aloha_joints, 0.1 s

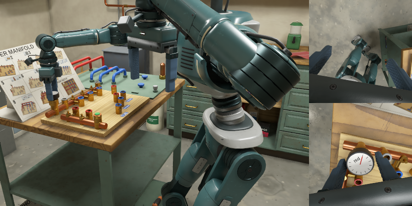R joints 85 24 -84 53 85 -90 35, 613 -211 969, 0 1 -100, -10 -99 -1, 57. L joints 128 78 -86 128 -56 115 -86, 270 309 1186, 0 1 -100, 58 -82 0, 110. Torso joints 427. Base. Camera 340 953 1399, -11 -92 -39, -99 12 0
[2.234, 1.354, -1.510, 2.239, -0.983, 2.015, -1.504, 1.00, 1.483, 0.426, -1.475, 0.930, 1.478, -1.565, 0.602, 0.52, 0.427, 0.000, 0.000, 0.000]

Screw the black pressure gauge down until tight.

[2.235, 1.352, -1.509, 2.237, -0.981, 2.017, -1.504, 1.00, 1.498, 0.426, -1.506, 0.928, 1.501, -1.555, 0.148, 0.52, 0.426, 0.000, 0.000, 0.000]
